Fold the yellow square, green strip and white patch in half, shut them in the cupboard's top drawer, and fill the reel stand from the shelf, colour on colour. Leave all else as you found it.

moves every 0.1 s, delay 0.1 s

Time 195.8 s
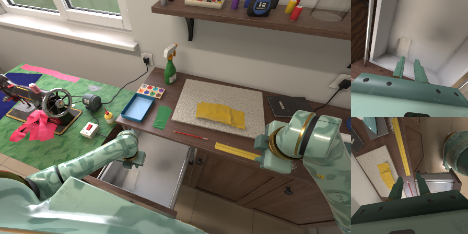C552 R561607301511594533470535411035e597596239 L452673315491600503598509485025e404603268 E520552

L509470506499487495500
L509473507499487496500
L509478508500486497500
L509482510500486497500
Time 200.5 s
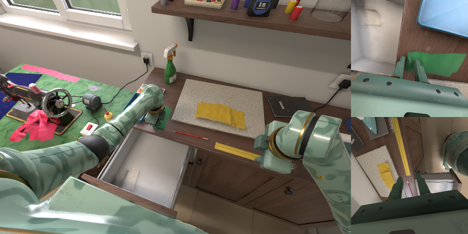C552 R561607301511594533470535411035e597596239 L477661359500600500535500594025e440600297 E520552

L499504499
L500500500
hold
L500500500
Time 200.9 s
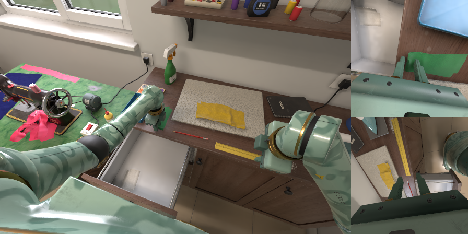C552 R561607301511594533470535411035e597596239 L477662359500600500535500594025e440600297 E520552

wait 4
L499500499
L499501499
hold
L500502500499500500495
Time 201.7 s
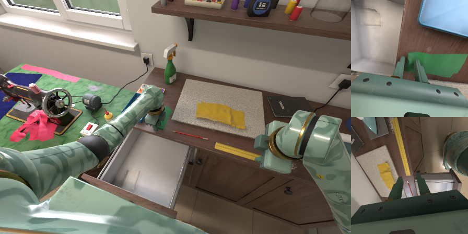C552 R561607301511594533470535411035e597596239 L477662359500600500535500594025e440600297 E520552

hold
L499502499500500500493
hold
L499502499500500501495
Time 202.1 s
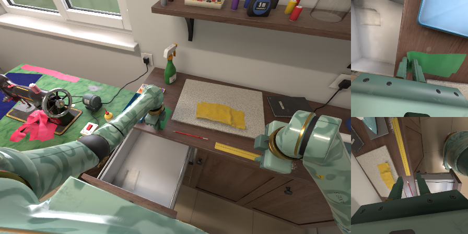C552 R561607301511594533470535411035e597596239 L477662359501600500535500594015e440600297 E520552

hold
L500502499499500500497
hold
hold
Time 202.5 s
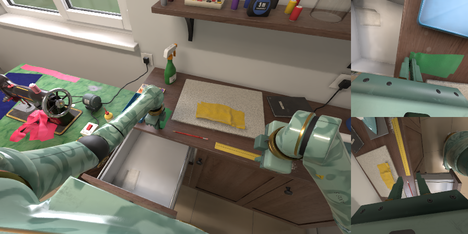C552 R561607301511594533470535411035e597596239 L477662359500600500535500594006e440600297 E520552

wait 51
L499501499
L499499499
L500494499500500500495
L500489500
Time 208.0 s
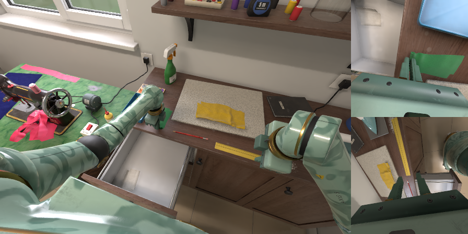C552 R561607301511594533470535411035e597596239 L477662358500600500535500594005e440600297 E520552

L501485501
L501484502
L501483502
L501483502
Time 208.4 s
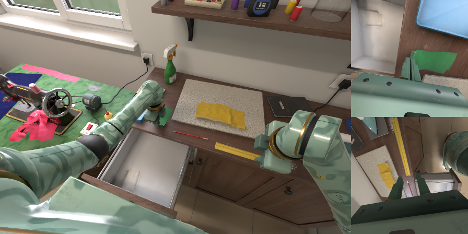C552 R561607301511594533470535411035e597596239 L477655359500600500535500594002e440600297 E520552

L501484502
L501484502
L501484502
L501483502
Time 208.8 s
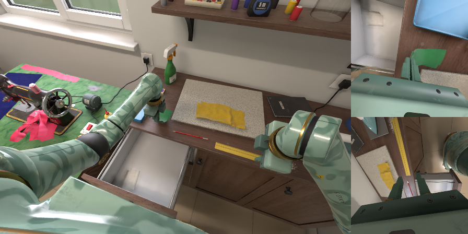C552 R561607301511594533470535411035e597596239 L478648360500600500535500594002e440599298 E520552

L501483502
L501484502
L502484503
L502484503
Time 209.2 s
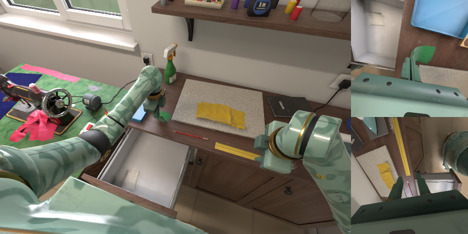C552 R561607301511594533470535411035e597596239 L478641361500600500535500594002e441598300 E520552

L501484503
L501484504
L501484504
L501484503499499500500
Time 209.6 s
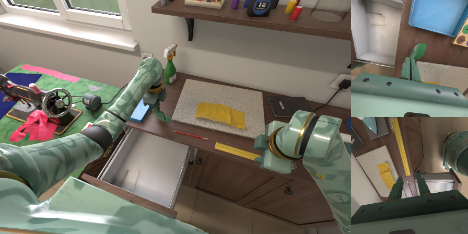C552 R561607301511594533470535411035e597596239 L479634363500600500535500594002e443596302 E520552

L501483503
L502484503
L502486503
L501488503
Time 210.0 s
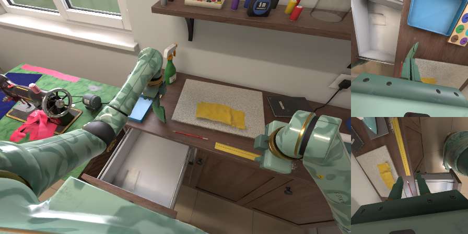C552 R561607301511594533470535411035e597596239 L479627365500600500534500594002e445594304 E520552

L500491502e496494506
L500494501e493495506
Le495497503
hold
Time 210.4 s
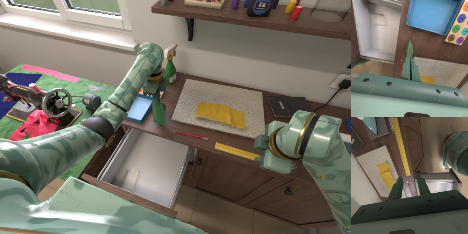C552 R561607301511594533470535411035e597596239 L480624365500600500534500594002e444591307 E520552

hold
hold
hold
hold
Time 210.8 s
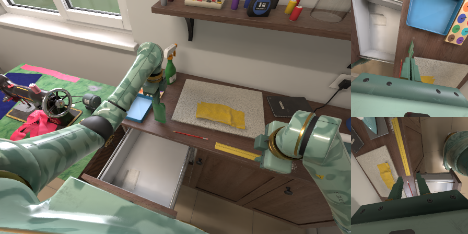C552 R561607301511594533470535411035e597596239 L480624365500600500534500594002e444591307 E520552

hold
hold
hold
hold
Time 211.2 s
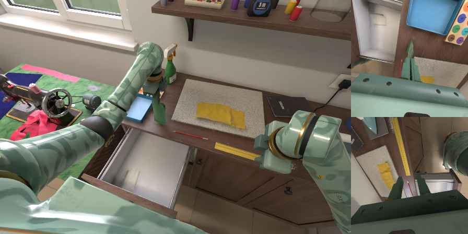C552 R561607301511594533470535411035e597596239 L480624365500600500534500594002e444591307 E520552

hold
hold
L500500497500501500500
L500500494500503500500e492501499
L499501489500506500500e484501499
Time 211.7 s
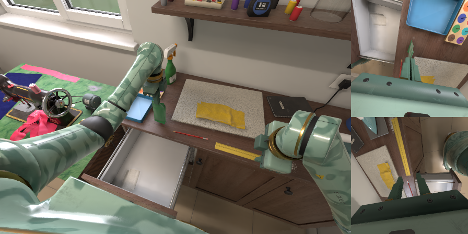C552 R561607301511594533470535411035e597596239 L480624365500600500535500594002e444592307 E520552

L498503485500508500500e479502498
L498504481500511500500e477502496
L498504478500512500500e476501495
L498505477499512500500e476500495
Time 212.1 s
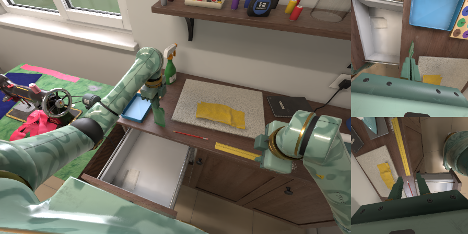C552 R561607301511594533470535411035e597596239 L479625359500600501546500589002e435592305 E520552

L497505477499513500500e477499496
L498505477499513500500e479499496
L498504477499512500500e482500494
L498505477500512500500e483500494
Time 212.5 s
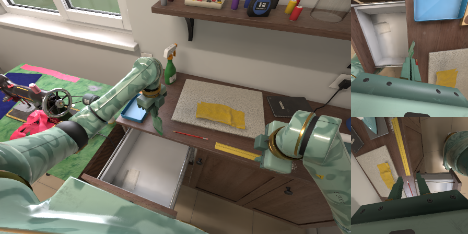C552 R561607301511594533470535411035e597596239 L478627349500600500562500579002e426592303 E520552

L499505478500513499500e483499494
L499506479499513499500
L500506480499512499500
L501507480500512499500
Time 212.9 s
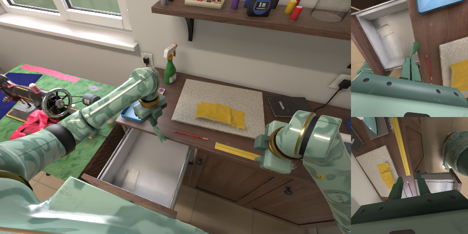C552 R561607301511594533470535411035e597596239 L478630339501600500575499566002e419593300 E520552

L501508482500512498500
L501509483500513498500
L502510483500513498500
L503510483500512498500
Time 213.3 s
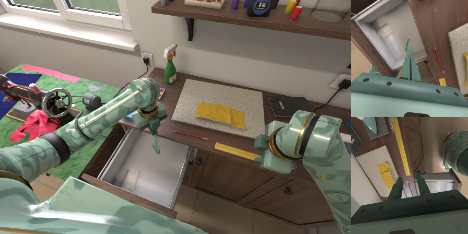C552 R561607301511594533470535411035e597596239 L478633331503600500586497551002e416596295 E520552

L503509484500512497500e498510484
L503509484500512497500
L503510483500512497500
L502510483501512498500
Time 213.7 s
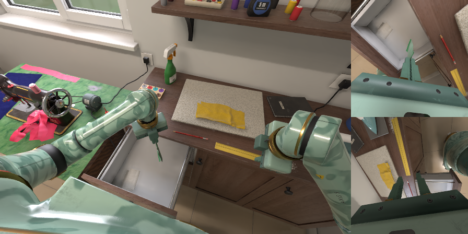C552 R561607301511594533470535411035e597596239 L479638324507600499594494534002e415599289 E520552

L502509483501512498500
L503509483500512497500
L502510483500512497500
L502509483500513497500e497505485
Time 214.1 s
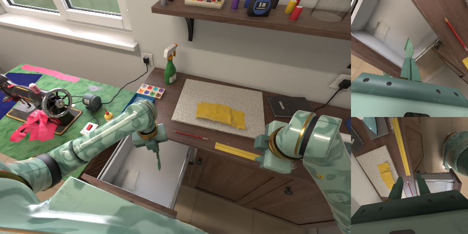C552 R561607301511594533470535411035e597596239 L480642317511599498598490516002e413602283 E520552

L502509483500513498500
L503510483500512498500
L503510484500512497500
L503511485501511497500
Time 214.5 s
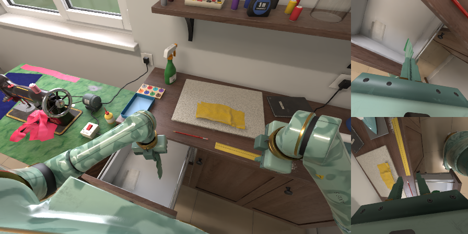C552 R561607301511594533470535411035e597596239 L481646310514599496599486497002e411604277 E520552

L503513485500510497500
L504515486500508497500
L505517487500507497500
L506520488500506496500e502505485
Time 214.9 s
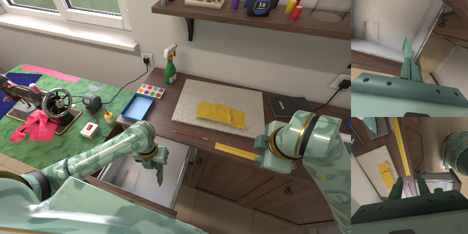C552 R561607301511594533470535411035e597596239 L483652303518598494597482483002e410605272 E520552

L506521489500505496500
L507522489500504496500
L507522489500504496500
L507522489500504496500
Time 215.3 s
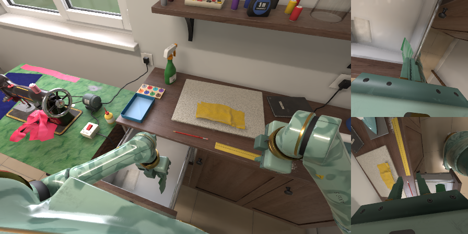C552 R561607301511594533470535411035e597596239 L486661299522597492594476475002e411606267 E520552

L507521490500504496500
L506520491500504496500
L505517492500503497500
L503511494500502498500e503503493
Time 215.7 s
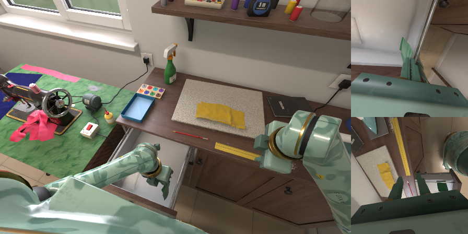C552 R561607301511594533470535411035e597596239 L489671294527596490591471470002e412607264 E520552

L502507496
L501503498501501499500
hold
L500499500500500500500
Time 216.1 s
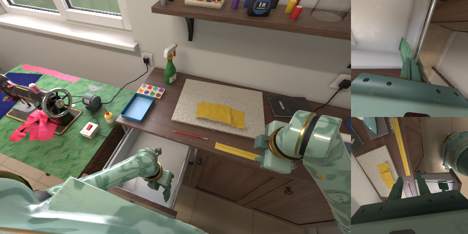C552 R561607301511594533470535411035e597596239 L490674292529595490589469468002e413608262 E520552

hold
hold
L500500500
hold
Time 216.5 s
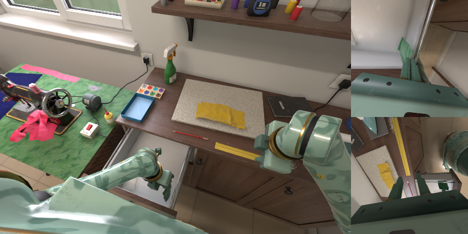C552 R561607301511594533470535411035e597596239 L490674292529595489589469468002e413608262 E520552

hold
hold
Le494495513
L500499500e488488529
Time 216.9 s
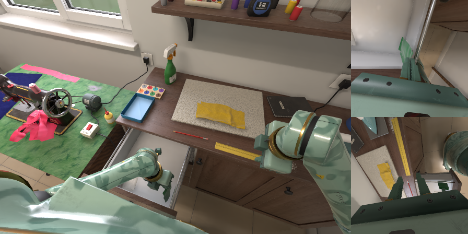C552 R561607301511594533470535411035e597596239 L490674292529595490589469468002e413608262 E520552

Le486484538
L499500501e489482539
Le492481538
Le495480536
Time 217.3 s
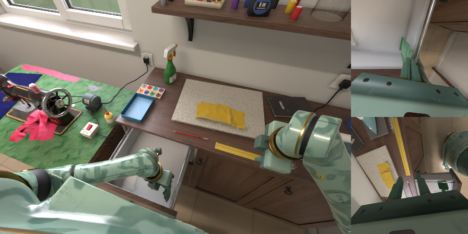C552 R561607301511594533470535411035e597596239 L490674292529595490589469467002e408602276 E520552

L499499500e498480535
L499499501e501480534
Le504480532
Le507480530
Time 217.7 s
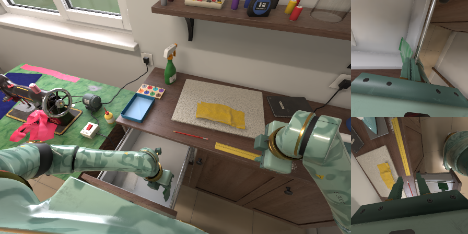C552 R561607301511594533470535411035e597596239 L490674292529595490589469467002e407594291 E520552

L500499500e509480529
L500499500500500500500e511480528
Le514480526
L501499500e516479526
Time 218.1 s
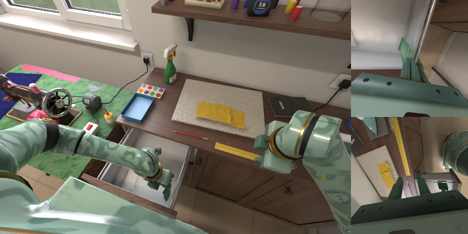C552 R561607301511594533470535411035e597596239 L490674292529595490589469468002e411586304 E520552

Le519480524
Le520479523
Le523479521
L500499500e524480519
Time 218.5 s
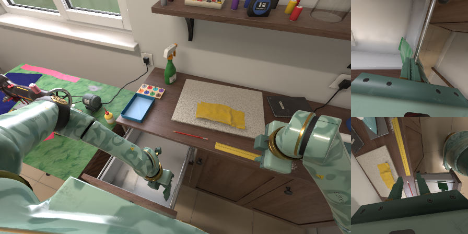C552 R561607301511594533470535411035e597596239 L490674292529595490589469468002e419577314 E520552

L501499500500500499500e526481517
Le527482515
L500500500
L499502500
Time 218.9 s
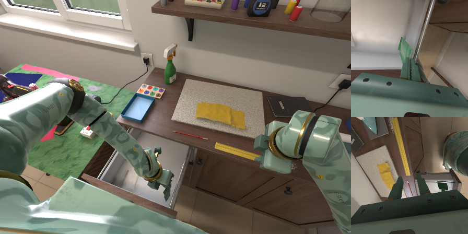C552 R561607301511594533470535411035e597596239 L490674292530595490589468468002e430569321 E520552

L499505500
L499507501499501499500
L499510501
L499511501500500499500
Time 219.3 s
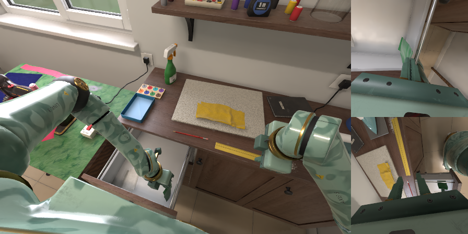C552 R561607301511594533470535411035e597596239 L490677293530595489589468467002e432569321 E520552

L498510502500500498500
L496510502
L494509502499500498500
L492508502
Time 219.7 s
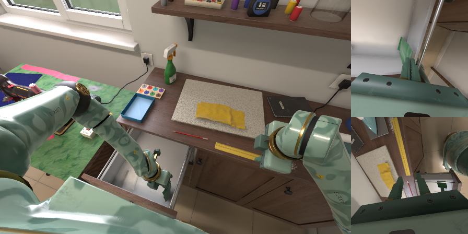C552 R561607301511594533470535411035e597596239 L489681293532594488588466467002e431572320 E520552

L491507503500500499500
L490506503500500498500
L490506504
L490506503499500499500
